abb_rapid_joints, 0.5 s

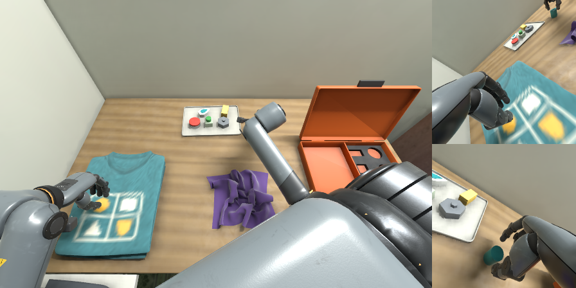R joints -9 16 2 111 -9 -74 45, 478 -423 52, 2 -1 -100, 74 -67 2, 30, tips 17 14 124, 26 78 125, 6 43 74, -13 41 66. L joints -6 35 -19 136 31 -78 4, 438 165 127, -2 1 -100, -81 58 2, 14, tips 17 -31 124, 25 -62 125, 6 -62 125, -14 -63 121. Torso joints 710. Base. Camera 115 -34 655, 51 -28 -81, -47 -88 0
T_ROB_R: MoveAbsJ [-9.2,16.5,2.3,110.9,-8.8,-73.6,44.6], vmax, fine, tool0;
T_ROB_R: g_MoveTo 30.4;
T_ROB_R: Set_thumb [17.0,14.0,123.6];
T_ROB_R: Set_index [26.4,78.3,124.9];
T_ROB_R: Set_middle [5.6,43.4,74.4];
T_ROB_R: Set_ring [-13.2,40.7,66.3];
T_ROB_L: MoveAbsJ [-5.8,35.2,-19.4,136.5,31.5,-77.6,3.8], vmax, fine, tool0;
T_ROB_L: g_MoveTo 14.5;
T_ROB_L: Set_thumb [17.1,-31.1,123.8];
T_ROB_L: Set_index [24.9,-62.1,124.5];
T_ROB_L: Set_middle [5.6,-62.1,124.7];
T_ROB_L: Set_ring [-14.0,-63.0,121.2];
Set_torso [709.8];
Set_base [0.0,0.0,0.0];

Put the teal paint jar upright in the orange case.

T_ROB_R: MoveAbsJ [-9.4,16.2,2.1,109.8,-9.0,-72.4,44.9], vmax, fine, tool0;
T_ROB_R: g_MoveTo 23.0;
T_ROB_R: Set_thumb [17.0,19.0,123.6];
T_ROB_R: Set_index [26.4,73.3,124.9];
T_ROB_R: Set_middle [5.6,43.5,74.1];
T_ROB_R: Set_ring [-13.4,40.6,65.7];
T_ROB_L: g_MoveTo 14.2;
T_ROB_L: Set_thumb [17.2,-30.8,123.9];
T_ROB_L: Set_index [24.8,-62.2,124.3];
T_ROB_L: Set_middle [5.6,-61.4,124.3];
T_ROB_L: Set_ring [-14.4,-63.0,121.2];
